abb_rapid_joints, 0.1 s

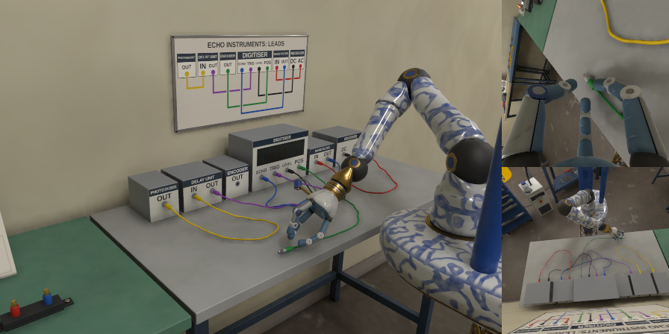R joints 37 62 58 140 -21 -11 115, 351 287 903, 9 79 -60, -6 -60 -80, 30, tips 0 -23 147, 20 12 147, -20 12 147. Torso joints 567. Base. Camera -330 1025 1435, 72 -61 -33, -64 -77 2
MoveAbsJ [36.6,61.9,58.4,140.4,-21.5,-11.3,115.3], vmax, fine, tool0;
g_MoveTo 30.2;
Set_thumb [0.0,-23.0,146.6];
Set_index [20.1,11.8,146.9];
Set_middle [-19.9,11.5,146.9];
Set_torso [567.3];
Set_base [0.0,0.0,0.0];

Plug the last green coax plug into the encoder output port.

MoveAbsJ [35.2,61.9,58.0,140.1,-20.8,-12.2,115.4], vmax, fine, tool0;
g_MoveTo 30.7;
Set_thumb [0.0,-23.2,147.1];
Set_index [20.6,11.6,146.5];
Set_middle [-19.9,11.5,147.0];
Set_base [0.3,0.0,0.0];
